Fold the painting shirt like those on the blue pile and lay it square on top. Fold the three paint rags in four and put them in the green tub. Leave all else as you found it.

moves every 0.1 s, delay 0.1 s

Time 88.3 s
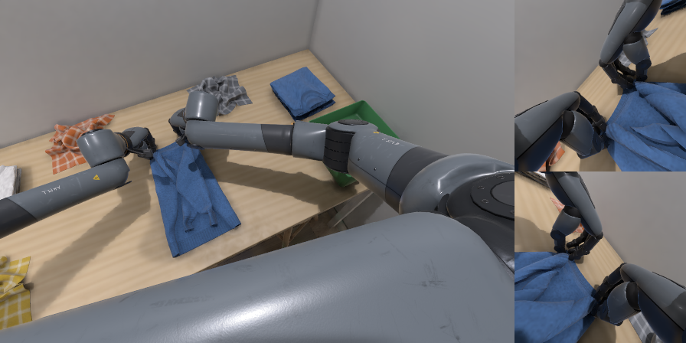C563 R445660359500600500420500560003t516538624i524557625m506557625r487551621e547596311 L418660347500600501506501400005t517466624i524445626m506445625r487450621e382575248

Rt500507499i499495500m500493499 L499505497t500494500i499507498m500506499
R501504501500500499500t500502499i499494499 Lt500494500m500506499
R501504501i499493498m500498499 Lt500497499i500503499m500502499
Rt502513496i499492497m500495497 Lt501487496i499509497m500505498
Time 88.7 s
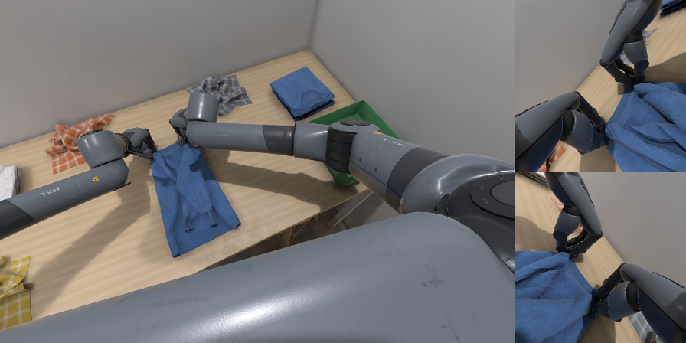C563 R445660359500600500420500560000t516539624i524553625m506554626r487548621e547596311 L418660347500600501506501400000t517464625i524447625m506448626r487452621e382575248

Rt503523492i499488495m500493496 Lt502477491i499516494m500509496
Rt504532486i499483492m500490495 Lt504470486i498520491m500511494
Lt504470487
hold
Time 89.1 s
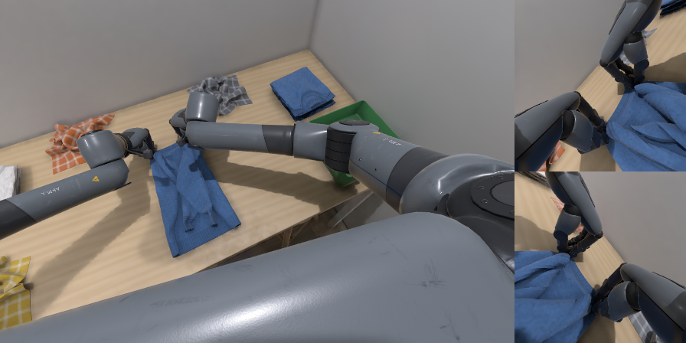C563 R445660359500600500420500560000t515542624i524553625m506554625r487548621e547596311 L418660347500600501506501400000t516462624i524448625m506449625r487452620e382575248

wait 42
R501497501501500501500 L499498498500500500500
R502490500503500501500 L500492498501500501500
R503482498504500502500 L501483497504500503500
R503476495505500503500 L503475494505500504500m500509495
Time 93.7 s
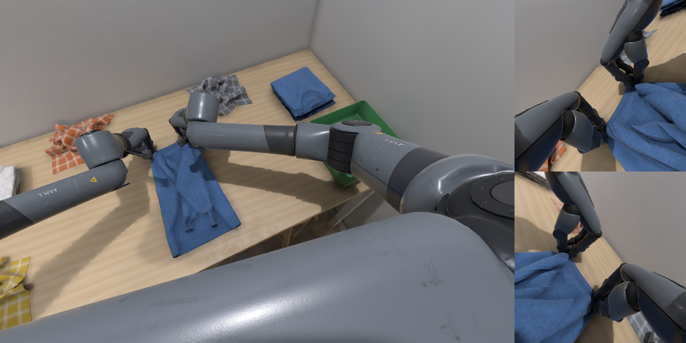C564 R446657358499600503420497559000t515542624i524553625m506554625r487548621e550596310 L418657346499600502506502400000t516461624i524448625m506449625r487452621e382574245

R505474491507500504500 L504473491506500504500
R506475488508500504500 L505473489508500504500
R507476485508500504500 L507475486508500504500
R508477483508500505500 L508477484508500505500
